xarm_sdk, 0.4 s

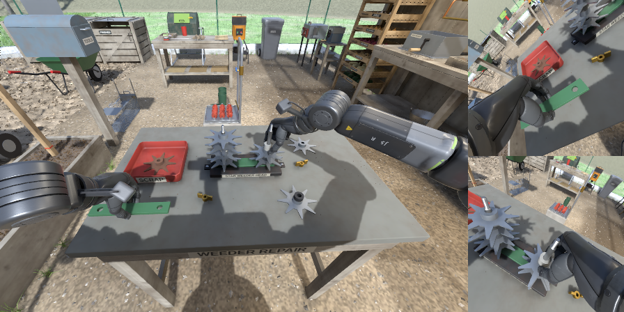R 603 -139 84, -5 34 -94, 99 16 0, 13, tips 14 28 124, 15 66 125, 7 45 62, -10 43 56, -22 42 51. L 412 239 63, 0 0 -100, -100 0 0, 25, tips 16 -26 125, 24 -66 126, 6 -66 126, -10 -43 56, -22 -42 51. Base. Head -3 34. Camera 151 -4 454, 75 -4 -66, -5 -100 1
right.set_servo_cartesian([603.4, -139.3, 84.0, 180.0, -20.2, 99.0])
right.set_gripper_position(114)
right.move_thumb(14.5, 27.7, 123.8)
right.move_index(14.9, 65.8, 125.1)
right.move_middle(6.7, 45.4, 62.4)
right.move_ring(-10.0, 43.0, 55.6)
right.move_little(-21.8, 41.7, 50.5)
left.set_servo_cartesian([411.9, 239.0, 62.8, 180.0, 0.1, -90.1])
left.set_gripper_position(219)
left.move_thumb(15.5, -26.3, 124.7)
left.move_index(24.0, -65.9, 126.2)
left.move_middle(5.8, -66.3, 125.7)
left.move_ring(-10.1, -43.3, 55.9)
left.move_little(-21.8, -41.9, 50.6)
base.move(0.0, 0.0, 0.0)
head.move(-2.7, 33.8)

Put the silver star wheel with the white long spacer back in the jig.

right.set_servo_cartesian([602.9, -139.7, 84.2, 180.0, -20.2, 98.9])
right.set_gripper_position(174)
right.move_thumb(14.3, 21.8, 123.9)
right.move_index(14.7, 71.6, 125.2)
right.move_middle(6.7, 44.6, 62.9)
right.move_ring(-10.1, 43.1, 55.3)
right.move_little(-21.5, 41.7, 50.6)
left.set_servo_cartesian([411.6, 239.0, 63.8, 180.0, 0.1, -90.0])
left.set_gripper_position(87)
left.move_thumb(18.3, -46.3, 118.7)
left.move_index(21.8, -52.7, 122.2)
left.move_middle(5.4, -58.2, 122.7)
left.move_ring(-10.4, -42.7, 56.2)
left.move_little(-21.4, -41.9, 50.6)
head.move(-2.8, 33.7)
